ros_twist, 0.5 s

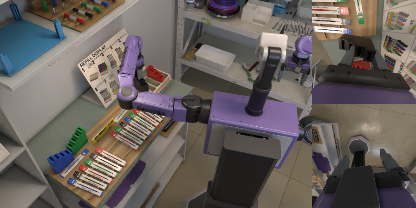R 383 -183 297, 0 0 -100, 0 -100 0, 94. L 387 606 170, 0 0 -100, 57 82 0, 53. Base. Camera -791 170 1265, 66 18 -73, 25 -97 -1

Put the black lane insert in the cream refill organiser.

right_twist: {linear: {x: 0.000, y: 0.000, z: 0.000}, angular: {x: 0.00, y: 0.00, z: 0.00}}
right_gripper: {position: 0.094}
left_twist: {linear: {x: 0.075, y: -0.034, z: -0.025}, angular: {x: 0.01, y: -0.01, z: 0.40}}
left_gripper: {position: 0.040}
cmd_vel: {linear: {x: 0.000, y: 0.000}, angular: {z: 0.000}}
